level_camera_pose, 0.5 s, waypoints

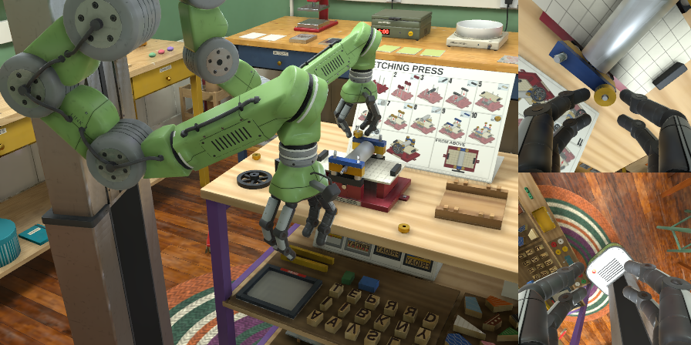R 47 518 809, 0 100 0, -81 0 -59, 48, tips 18 -32 146, 18 32 147, -18 32 146, -18 -32 147. L 245 582 1464, -2 99 12, -98 0 -18, 35, tips 18 26 146, 18 -26 146, -18 -25 146, -18 25 146. Base. Camera 715, -2 43 90, 100 4 0
R512630452500600500419500441048t500500500i500500500m500500500r500500500 L561645616498599512402500482035t500500500i500500500m500500500r500500500 B500500500

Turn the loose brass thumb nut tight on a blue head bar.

Rt500499500 L561645616497599512401499484019t500490500i500510500m500510500r500490500
